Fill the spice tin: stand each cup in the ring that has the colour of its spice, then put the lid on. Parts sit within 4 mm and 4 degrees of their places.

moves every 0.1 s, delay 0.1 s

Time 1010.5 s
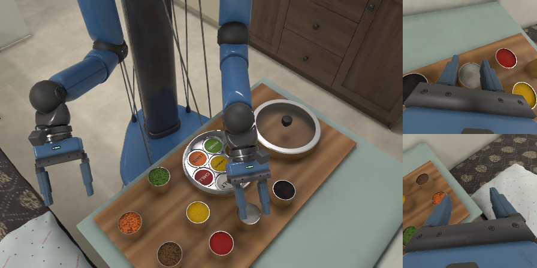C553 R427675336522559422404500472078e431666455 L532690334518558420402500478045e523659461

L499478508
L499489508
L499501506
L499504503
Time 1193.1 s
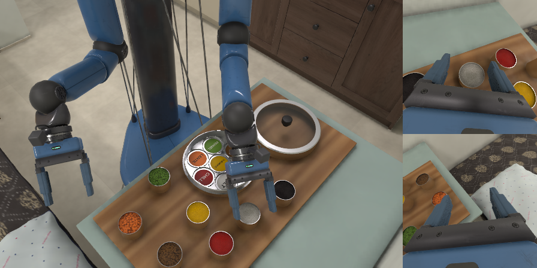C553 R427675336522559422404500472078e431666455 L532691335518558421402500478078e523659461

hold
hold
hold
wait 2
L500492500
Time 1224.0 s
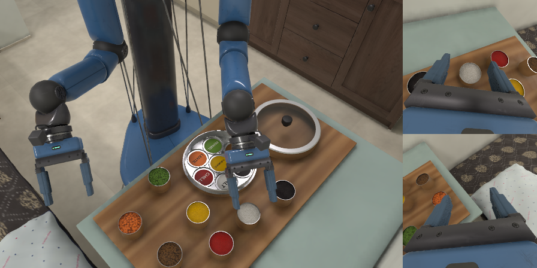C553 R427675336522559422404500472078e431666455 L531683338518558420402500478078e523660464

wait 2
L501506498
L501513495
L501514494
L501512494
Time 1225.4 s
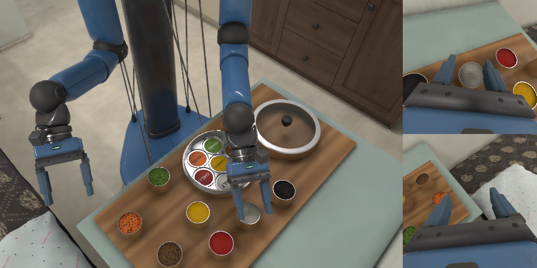C553 R427675336522559422404500472078e431666455 L532691335518558420402500478050e523659461

hold
hold
L500492500
L500484501500500500533
L499478504
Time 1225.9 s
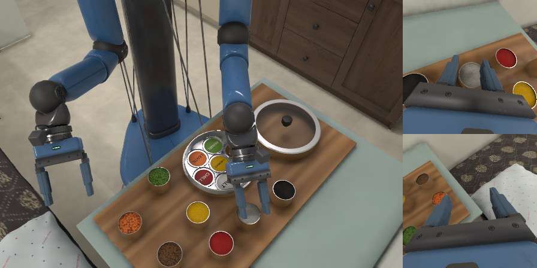C553 R427675336522559422404500472078e431666455 L532690335518558420402500478045e523659461

L498478507
L498489508
L499501506
L499504503
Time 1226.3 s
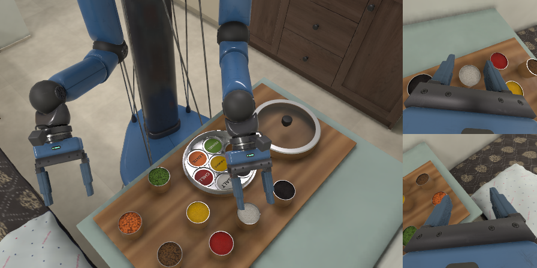C553 R427675336522559422404500472078e431666455 L531682337518558420402500478067e523659463

hold
hold
hold
L501506498
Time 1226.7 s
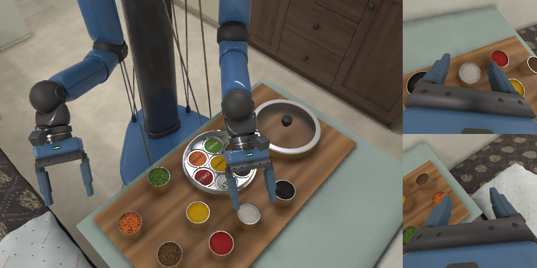C553 R427675336522559422404500472078e431666455 L531683338518558420402500478078e523660464

L502513495
L502514494
L501512495
L501509496
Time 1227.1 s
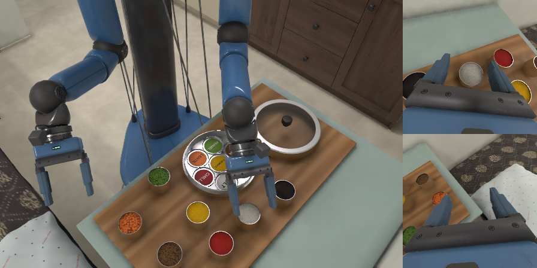C553 R427675336522559422404500472078e431666455 L532689336518558420402500478078e523659463

L501506497500500500467
L500503498
L500502500
hold
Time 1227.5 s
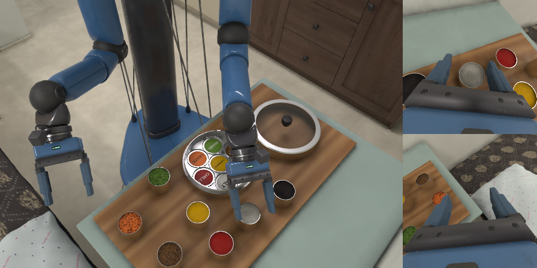C553 R427675336522559422404500472078e431666455 L532691335518558421402500478064e523659461

L500500500
hold
hold
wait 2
L500492501
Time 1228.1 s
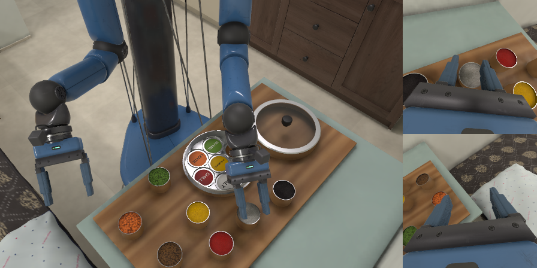C553 R427675336522559422404500472078e431666455 L532691335518558421402500478045e523659461

L500484501500500500533
L499479504
L498478507
L498489508
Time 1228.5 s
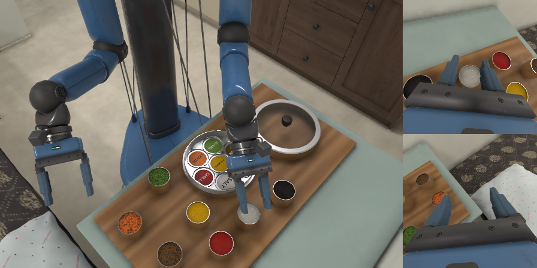C553 R427675336522559422404500472078e431666455 L532684336518558420402500478045e523659462

L499501506
L499504503
hold
hold
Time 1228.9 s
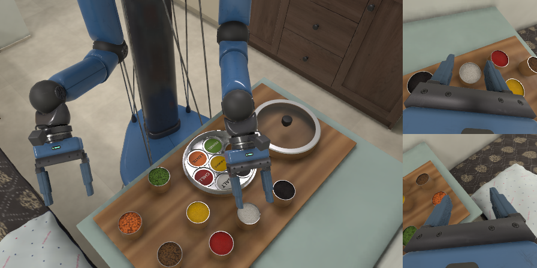C553 R427675336522559422404500472078e431666455 L531683338518558420402500478069e523660464

hold
hold
hold
L501506498
L502513495
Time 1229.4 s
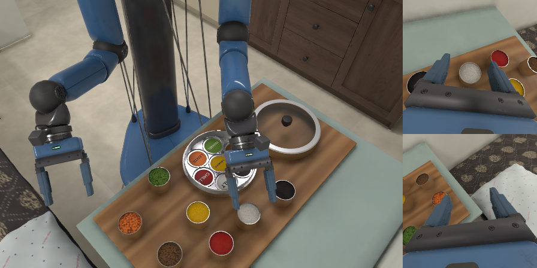C553 R427675336522559422404500472078e431666455 L531684338518558420402500478078e523660464

L502514493
L501512494
L501508496
L501506498499500500467
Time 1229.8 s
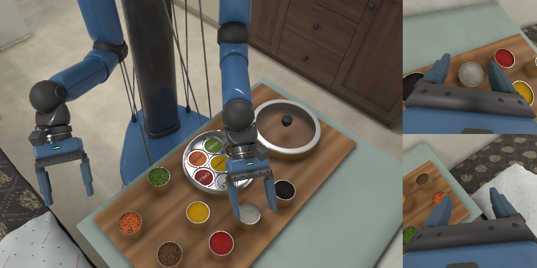C553 R427675336522559422404500472078e431666455 L532690335518558421402500478078e523659462

L500503499
L500502500
hold
hold
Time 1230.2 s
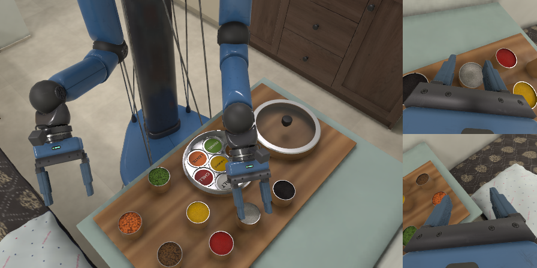C553 R427675336522559422404500472078e431666455 L532691335518557420402500478048e523659462

L500500500
hold
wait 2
L500492500
L499484501500500500533
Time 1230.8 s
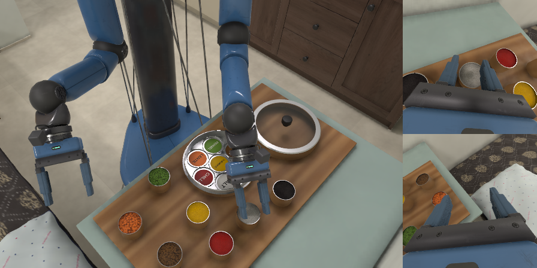C553 R427675336522559422404500472078e431666455 L532691335518557420402500478045e523659462

L499478504
L498478507
L498489508
L498501506
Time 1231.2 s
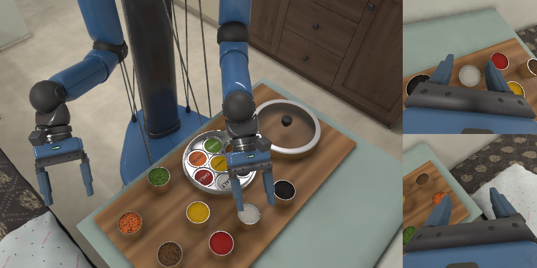C553 R427675336522559422404500472078e431666455 L531682337518557420402500478072e523659463

L499504503
L500502501
hold
hold
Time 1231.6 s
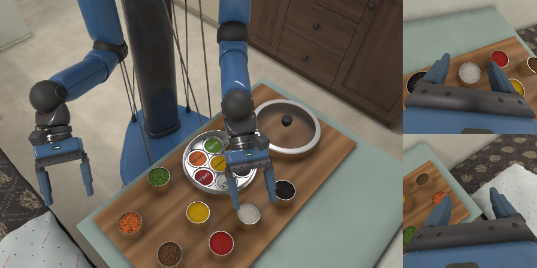C553 R427675336522559422404500472078e431666455 L531683338518557420402500478078e523660464

L501506498
L502513495
L502514493
L501512494
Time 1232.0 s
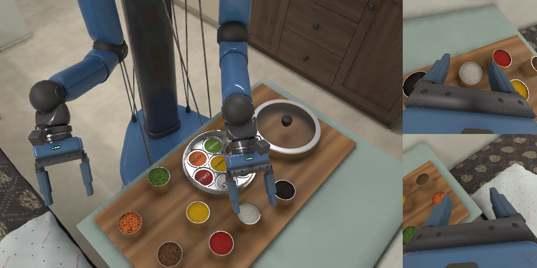C553 R427675336522559422404500472078e431666455 L532687337518557420402500478078e523660463

L501509496
L500506497500500500467
L500503498
hold
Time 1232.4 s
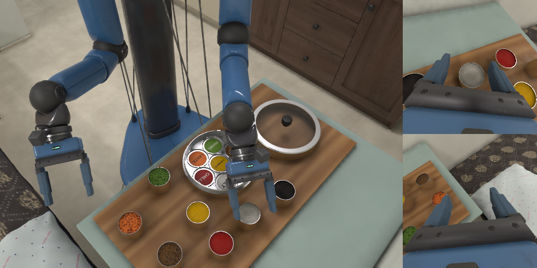C553 R427675336522559422404500472078e431666455 L532691335518557420402500478078e523659462

L500501500
hold
hold
hold
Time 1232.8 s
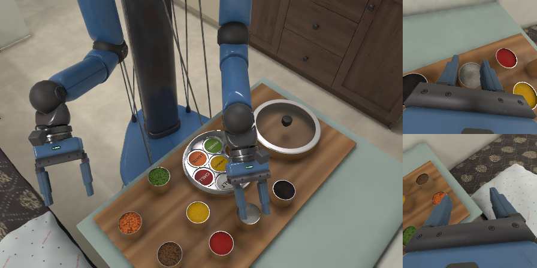C553 R427675336522559422404500472078e431666455 L532691334518557420402500478045e523659461

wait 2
L500492501
L500484501500500500533
L499478504
L498478507
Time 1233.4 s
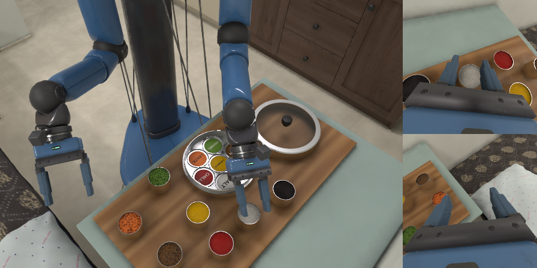C553 R427675336522559422404500472078e431666455 L532687335518557420402500478045e523659461

L498489508
L499501506
L500504504
L500502501
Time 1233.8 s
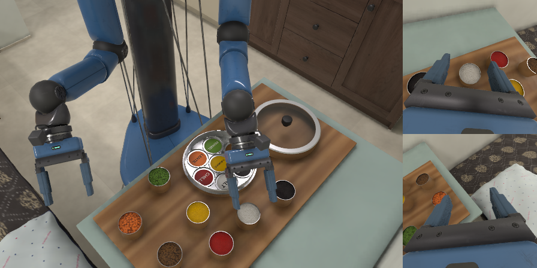C553 R427675336522559422404500472078e431666455 L531683338518557420402500478078e523660464

hold
hold
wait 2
L501506498
L501512495
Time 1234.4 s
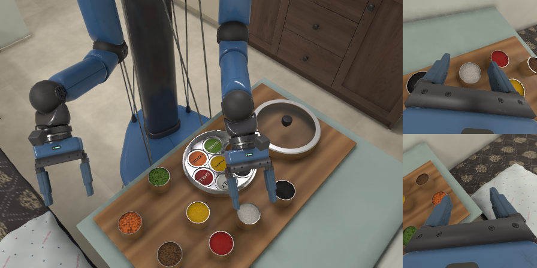C553 R427675336522559422404500472078e431666455 L531684338518557420402500478078e523660464

L501514493
L501512494
L501509496
L501506498500500500467
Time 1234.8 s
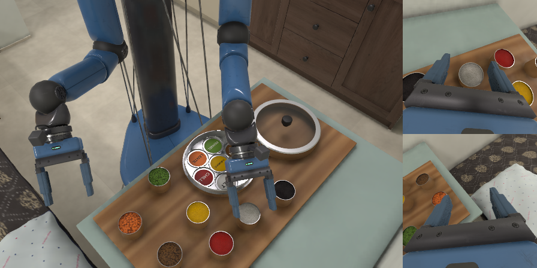C553 R427675336522559422404500472078e431666455 L532690335518557420402500478078e523659462

L500503499
L500502499
hold
hold
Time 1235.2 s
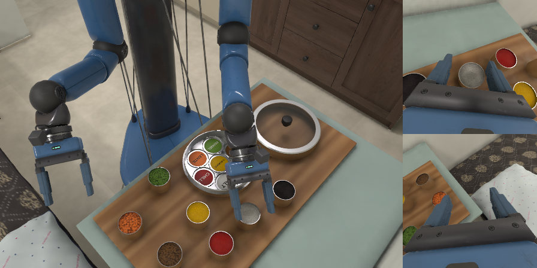C553 R427675336522559422404500472078e431666455 L532691334518557420402500478070e523659461

hold
hold
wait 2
L500492500
L500484501500500500533
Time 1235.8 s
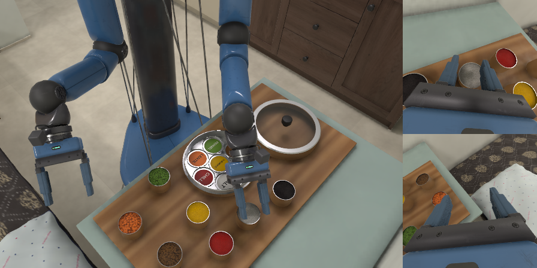C553 R427675336522559422404500472078e431666455 L532691334518557420402500478045e523659461

L499478504
L498478508
L498489508
L499501506
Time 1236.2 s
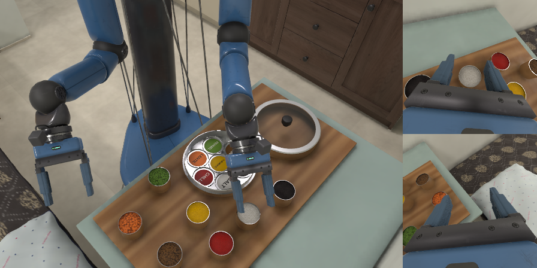C553 R427675336522559422404500472078e431666455 L531683336518558420402500478069e523659462

L500504503
L500502501
hold
hold
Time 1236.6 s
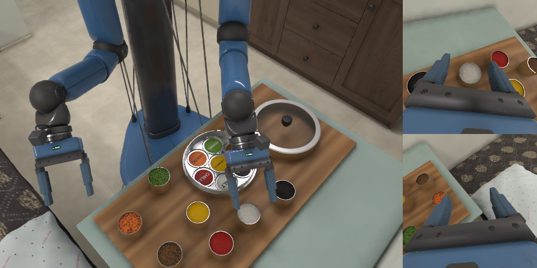C553 R427675336522559422404500472078e431666455 L531683338518557420402500478078e523660464

L500506497
L501512494
L502514494
L501512495
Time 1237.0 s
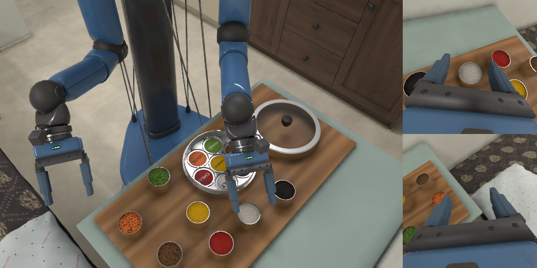C553 R427675336522559422404500472078e431666455 L531686337518558420402500478078e523659463

L501509496
L500506497500500500467
L500503499
L500502499
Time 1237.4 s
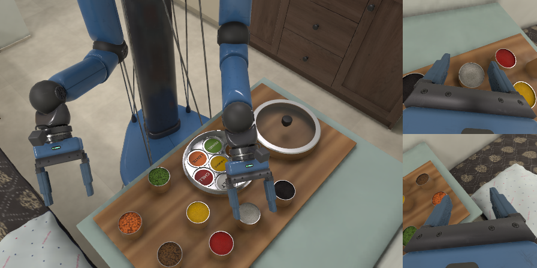C553 R427675336522559422404500472078e431666455 L532691335518558420402500478078e523659461

hold
hold
hold
hold
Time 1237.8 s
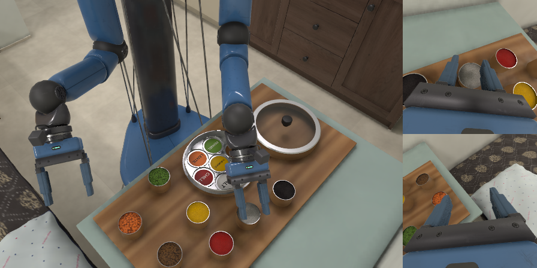C553 R427675336522559422404500472078e431666455 L532691334518558420402500478045e523659461

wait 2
L500492501
L500484502500500500533
L499478504
L498478507
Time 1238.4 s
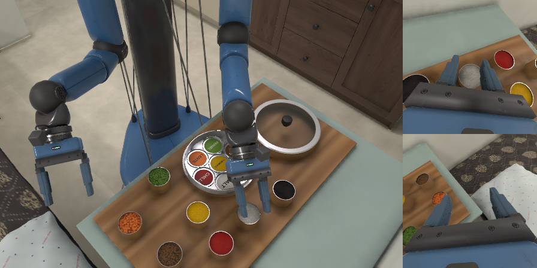C553 R427675336522559422404500472078e431666455 L532688335518558420402500478045e523659461

L498489508
L499501506
L500504503
L500502501
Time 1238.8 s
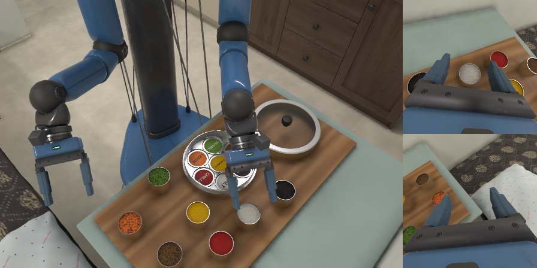C553 R427675336522559422404500472078e431666455 L531683338518558420402500478078e523660464

hold
hold
L501506497
L501512495
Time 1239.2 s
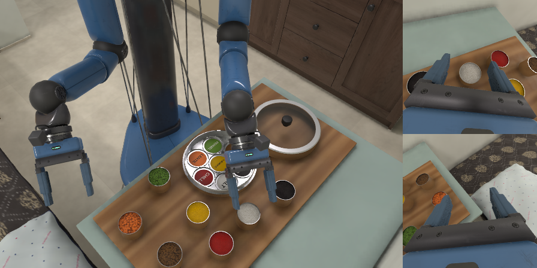C553 R427675336522559422404500472078e431666455 L531684338518558420402500478078e523660464

L501514494
L501513494
L501509496
L501505497500500500467
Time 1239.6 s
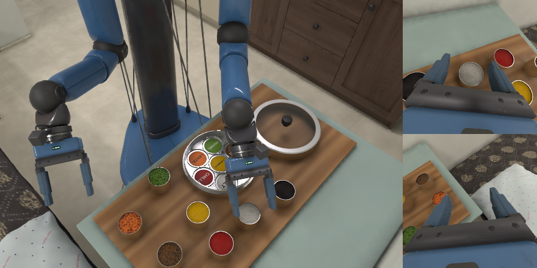C553 R427675336522559422404500472078e431666455 L532689335518558420402500478078e523659462

L500503499
L500502499
hold
hold
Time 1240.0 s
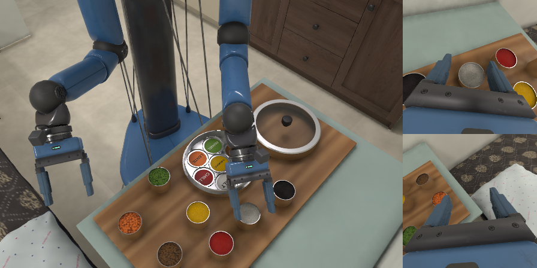C553 R427675336522559422404500472078e431666455 L532691335518558420402500478066e523659461

hold
hold
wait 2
L500492501
L500484501500500500533
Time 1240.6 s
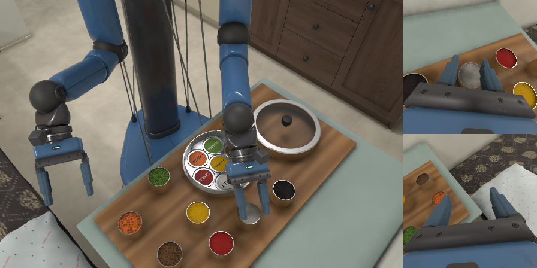C553 R427675336522559422404500472078e431666455 L532691334518558420402500478045e523659461

L499478504
L498478507
L498489508
L499501506
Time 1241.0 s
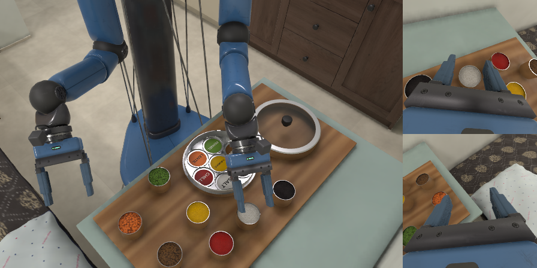C553 R427675336522559422404500472078e431666455 L531683336518558420402500478064e523659462

L500504503
L500502501
hold
hold
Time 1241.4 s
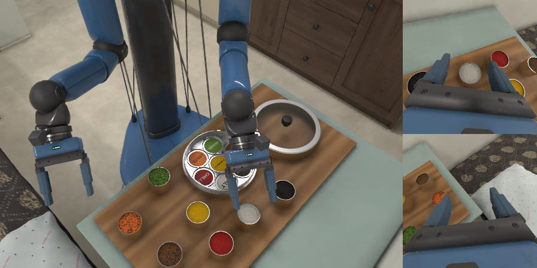C553 R427675336522559422404500472078e431666455 L531684338518558420402500478078e523660464

L501506498
L501513495
L501514494
L501512494
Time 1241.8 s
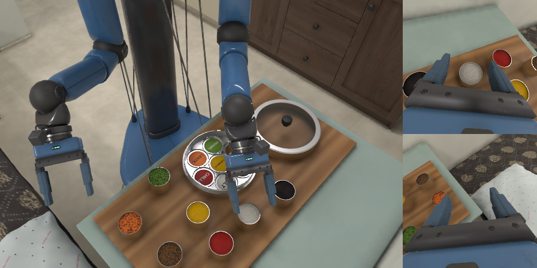C553 R427675336522559422404500472078e431666455 L531687336518558420402500478078e523659463

L501509496
L501506497500500501467
L500503499
L500502499500500500500
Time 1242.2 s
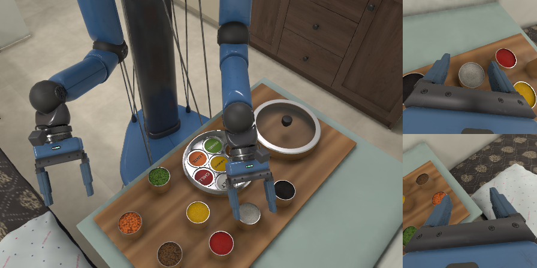C553 R427675336522559422404500472078e431666455 L532691335518558420402500478076e523659461

L500501500
hold
hold
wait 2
L500492500
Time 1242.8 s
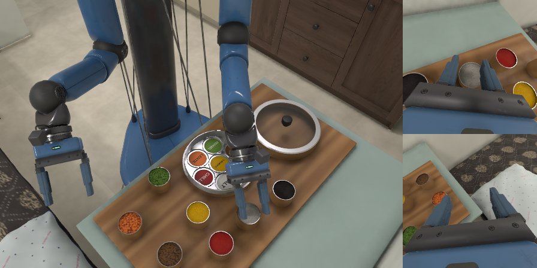C553 R427675336522559422404500472078e431666455 L532691335518558420402500478045e523659461

L500484501500500500533
L499478504
L498478507
L498489508
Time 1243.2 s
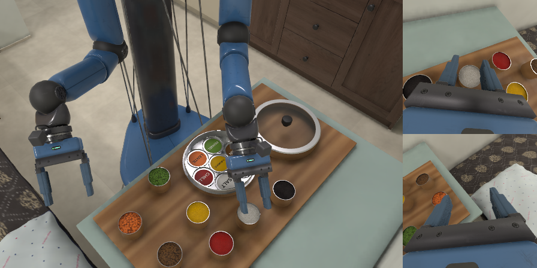C553 R427675336522559422404500472078e431666455 L532684336518558420402500478045e523659462

L499501506
L500504503
L500502501
hold
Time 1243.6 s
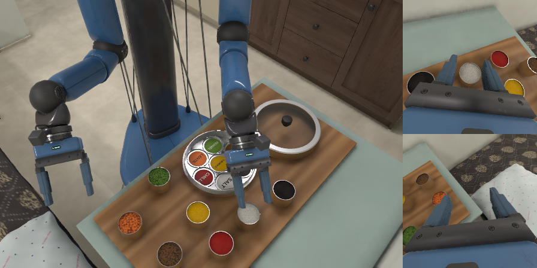C553 R427675336522559422404500472078e431666455 L531683338518558420402500478059e523660464

hold
hold
hold
L501506497
L501513495
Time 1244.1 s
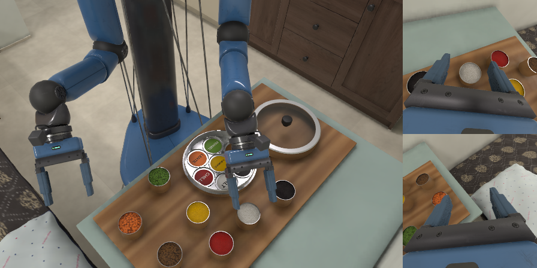C553 R427675336522559422404500472078e431666455 L531684338518558420402500478078e523660464

L501514494
L501512494
L501508496
L501505498500500500467
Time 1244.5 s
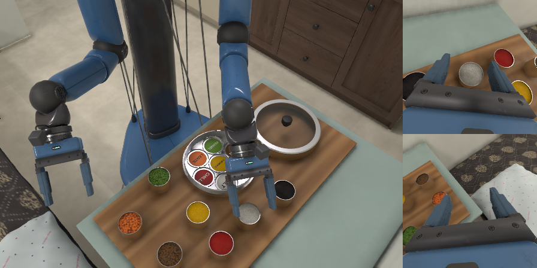C553 R427675336522559422404500472078e431666455 L532689335518558420402500478078e523659462

L500504499
hold
hold
L500500500
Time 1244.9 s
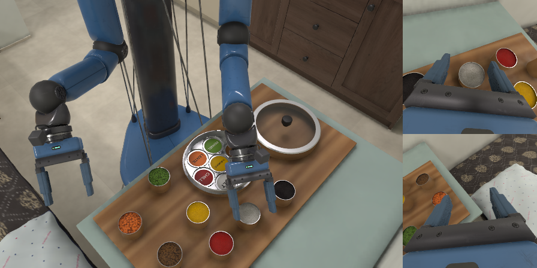C553 R427675336522559422404500472078e431666455 L532691335518558420402500478078e523659461

hold
hold
hold
hold
L500492500
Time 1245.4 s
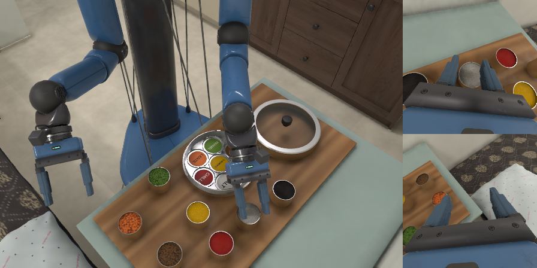C553 R427675336522559422404500472078e431666455 L532691335518558420402500478045e523659461

L500484501500500500533
L499478504
L498478507
L498489508
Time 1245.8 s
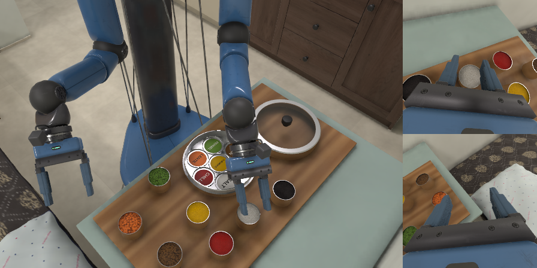C553 R427675336522559422404500472078e431666455 L532685335518558420402500478045e523659462

L499501506
L500504503
L500502501
hold
